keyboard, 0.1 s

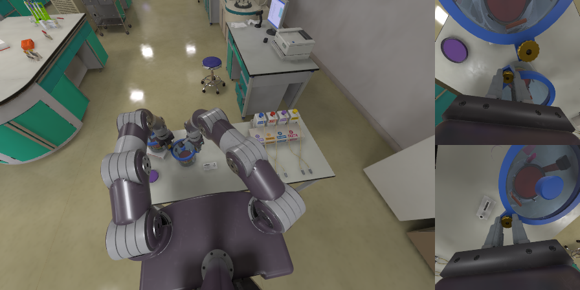R -126 811 481, 0 100 0, -77 0 64, 22. L -304 810 495, -1 100 1, 73 0 69, 22. Base. Camera 970, 0 85 53, 100 0 0

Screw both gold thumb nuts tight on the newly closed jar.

R> z18 L> d1 f1 z18
